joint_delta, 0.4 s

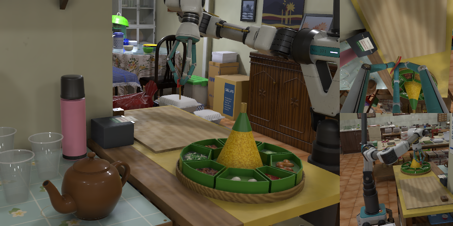R joints 121 70 -93 110 -79 87 92, 524 -257 209, 27 18 -95, -62 78 -3, 1, tips 0 -10 199, 4 3 199, -5 3 199. Torso joints 243. Base. Camera 1340 880 463, -54 -80 -25, -83 56 3

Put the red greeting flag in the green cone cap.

R538285509480494510851499t500508497i490494495m510494495 B500500500
